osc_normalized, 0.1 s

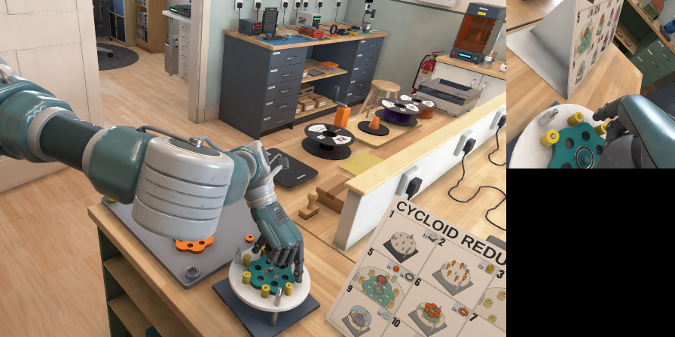R 437 -456 104, -5 0 -100, 8 -100 0, 67, tips 15 -9 124, 16 102 125, 7 43 69, -10 40 60, -21 39 54. Base. Camera -46 -775 659, 65 56 -51, 70 -70 12

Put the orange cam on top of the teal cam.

[0.000, 0.000, 0.000, 0.000, 0.000, 0.000, -0.41, 0.000, 0.000, 0.000, -0.004, -0.009, 0.005, 0.000, 0.001, 0.006, 0.000, 0.000, 0.000, 0.000, 0.000, 0.000, 0.000, 0.000, 0.000]
